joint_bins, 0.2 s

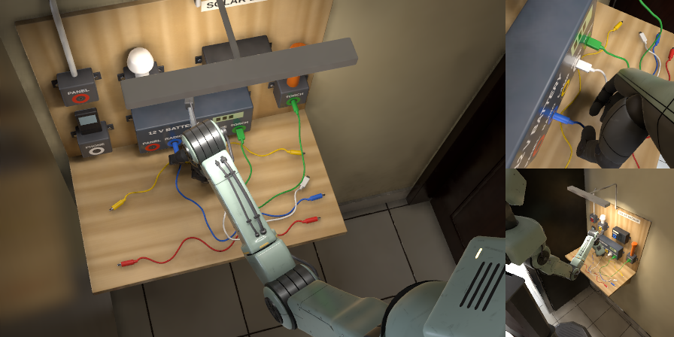R joints 6 25 90 -6 -103 118, 693 -69 1009, 50 39 -78, -37 -72 -59, 9, tips 22 36 128, 23 77 130, 8 52 89, -13 48 79. Torso joints 789. Base. Camera 134 317 2405, 29 -32 -90, -64 -76 7

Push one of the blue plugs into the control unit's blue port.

131 132 118 139 133 132 21 128 128 128 128 128 128 128 128 128 128 128 128 128 128 128 128
